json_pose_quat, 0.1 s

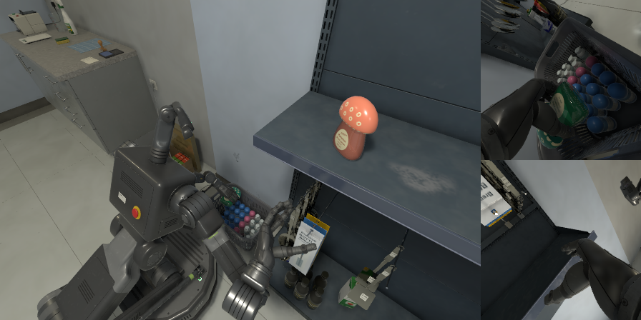R 245 -547 954, 84 -48 26, 51 86 -5, 96, tips 15 -12 123, 21 106 124, 4 106 125, -13 107 122, -28 104 102. L 545 42 236, 30 0 -95, -5 100 -2, 78, tips 15 -1 125, 21 -96 125, 4 -92 125, -12 -91 122, -27 -91 108. Camera -73 -642 1501, 52 48 -70, 65 -76 -3
{"right": {"position": [0.245, -0.547, 0.954], "rotation": [0.761, 0.142, 0.593, -0.222], "gripper": 0.096, "thumb": [0.015, -0.012, 0.123], "index": [0.021, 0.106, 0.124], "middle": [0.004, 0.106, 0.125], "ring": [-0.013, 0.107, 0.122], "little": [-0.028, 0.104, 0.102]}, "left": {"position": [0.545, 0.042, 0.236], "rotation": [0.151, -0.028, 0.988, -0.005], "gripper": 0.078, "thumb": [0.015, -0.001, 0.125], "index": [0.021, -0.096, 0.125], "middle": [0.004, -0.092, 0.125], "ring": [-0.012, -0.091, 0.122], "little": [-0.027, -0.091, 0.108]}}

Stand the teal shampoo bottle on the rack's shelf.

{"right": {"index": [0.021, 0.105, 0.124], "middle": [0.004, 0.106, 0.126], "little": [-0.029, 0.105, 0.102]}, "left": {"position": [0.543, 0.034, 0.284], "rotation": [0.150, -0.029, 0.988, -0.006], "gripper": 0.063, "thumb": [0.017, -0.038, 0.123], "index": [0.020, -0.070, 0.125], "middle": [0.004, -0.084, 0.124], "little": [-0.028, -0.094, 0.108]}}
